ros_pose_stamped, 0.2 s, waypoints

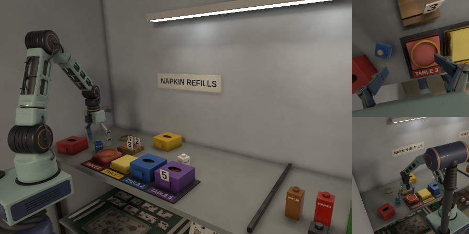R 419 166 89, 4 0 -100, 3 -100 0, 138. Base. Camera -323 -917 562, 77 58 -27, 60 -80 -3
pose: {position: {x: 0.4188, y: 0.1660, z: 0.0891}, orientation: {x: -1.000, y: -0.017, z: -0.021, w: 0.002}}
gripper: {position: 0.1380}
base: {forward: 0.0000, left: 0.0000, turn_left: 0.000}

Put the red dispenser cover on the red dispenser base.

pose: {position: {x: 0.4144, y: 0.2176, z: 0.0941}, orientation: {x: -0.999, y: -0.039, z: -0.038, w: 0.000}}
base: {forward: 0.0000, left: -0.0003, turn_left: 0.000}
